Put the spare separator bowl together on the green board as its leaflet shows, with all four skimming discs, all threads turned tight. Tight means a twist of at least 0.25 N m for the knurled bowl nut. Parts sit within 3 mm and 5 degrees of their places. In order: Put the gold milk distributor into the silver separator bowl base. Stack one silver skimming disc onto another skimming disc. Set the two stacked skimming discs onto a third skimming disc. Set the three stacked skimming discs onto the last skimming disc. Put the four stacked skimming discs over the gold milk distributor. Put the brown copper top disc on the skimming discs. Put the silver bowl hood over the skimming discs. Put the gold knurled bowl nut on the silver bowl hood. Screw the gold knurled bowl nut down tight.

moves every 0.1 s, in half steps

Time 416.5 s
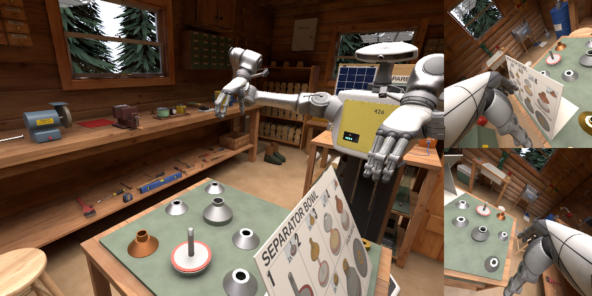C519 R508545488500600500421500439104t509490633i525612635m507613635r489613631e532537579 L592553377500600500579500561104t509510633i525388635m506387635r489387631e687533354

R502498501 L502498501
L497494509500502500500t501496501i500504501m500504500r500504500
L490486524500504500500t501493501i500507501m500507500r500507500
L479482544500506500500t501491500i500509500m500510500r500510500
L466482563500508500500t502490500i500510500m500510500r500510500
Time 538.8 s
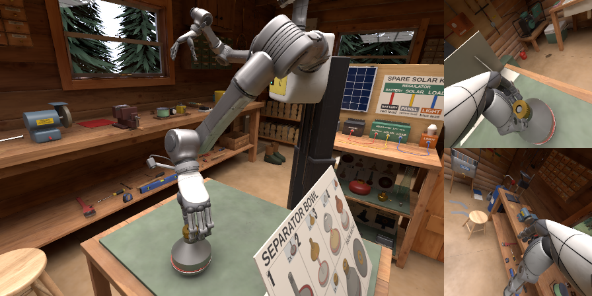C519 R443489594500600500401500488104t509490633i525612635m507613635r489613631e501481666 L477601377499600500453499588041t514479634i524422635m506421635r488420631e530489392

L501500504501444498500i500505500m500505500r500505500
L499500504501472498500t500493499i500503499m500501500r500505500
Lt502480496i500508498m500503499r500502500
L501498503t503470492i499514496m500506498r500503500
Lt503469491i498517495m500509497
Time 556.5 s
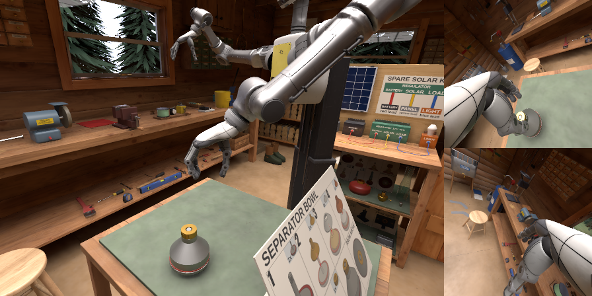C519 R443490594500600500401500488104t509490633i525612635m507613635r489613631e502480666 L489567393500600500600500497051t513483634i525415636m507415635r488415631e580461383

hold
hold
hold
hold
hold
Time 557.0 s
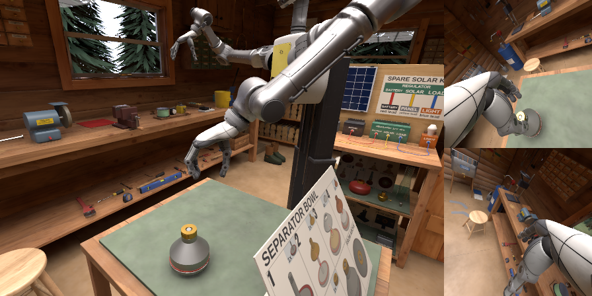C519 R443489594500600500401500488104t509490633i525612635m507613635r489613631e502480666 L489567393500600500600500497051t513483634i525415636m507415635r488415631e580461383

done
